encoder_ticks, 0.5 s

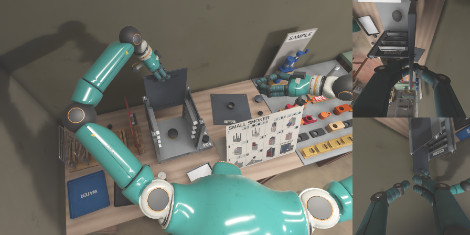R joints 110 92 -59 122 123 -46 -88, 419 -101 552, 44 75 -49, -87 50 -1, 6, tips 0 -12 145, 12 11 146, -12 11 147. L joints 119 79 -87 82 -50 82 48, 520 249 449, 14 -44 -89, 95 31 0, 0, tips 0 9 144, 12 -8 146, -12 -7 146. Torso joints 471. Base. Camera -69 170 1109, 51 3 -86, 6 -100 1
3296,3099,1373,3431,3446,1521,1041,6,0,-12,145,12,11,146,-12,11,147,3399,2952,1062,2985,1482,2981,2593,0,0,9,144,12,-8,146,-12,-7,146,471,0,0,2048

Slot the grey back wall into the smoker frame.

3295,3099,1372,3431,3446,1522,1041,6,0,-12,145,12,11,146,-12,11,147,3302,2979,1013,3096,1450,2822,2570,0,0,-21,125,12,18,132,-12,18,132,472,0,0,2048
